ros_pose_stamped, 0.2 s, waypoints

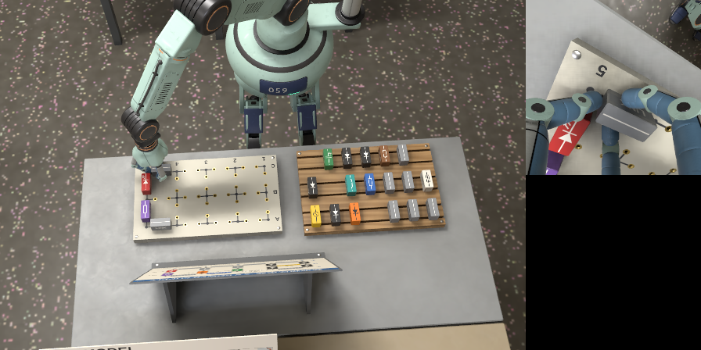R 323 -385 823, -1 1 -100, 0 100 1, 25, tips 0 -21 145, 19 7 144, -20 8 144. Base. Camera 1230 -128 2478, -46 2 -89, 7 100 -1
pose: {position: {x: 0.3234, y: -0.3852, z: 0.8233}, orientation: {x: 0.002, y: -1.000, z: -0.004, w: 0.003}}
gripper: {position: 0.0252}
thumb: {thumb_x: 0.0000, thumb_y: -0.0207, thumb_z: 0.1447}
index: {index_x: 0.0189, index_y: 0.0070, index_z: 0.1444}
middle: {middle_x: -0.0195, middle_y: 0.0075, middle_z: 0.1438}
base: {forward: 0.0000, left: 0.0000, turn_left: 0.000}

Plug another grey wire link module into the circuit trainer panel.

pose: {position: {x: 0.3235, y: -0.3852, z: 0.8347}, orientation: {x: 0.001, y: -1.000, z: -0.001, w: 0.002}}
gripper: {position: 0.0293}
thumb: {thumb_x: 0.0000, thumb_y: -0.0223, thumb_z: 0.1448}
index: {index_x: 0.0199, index_y: 0.0082, index_z: 0.1444}
middle: {middle_x: -0.0204, middle_y: 0.0087, middle_z: 0.1438}
base: {forward: 0.0001, left: -0.0003, turn_left: 0.000}
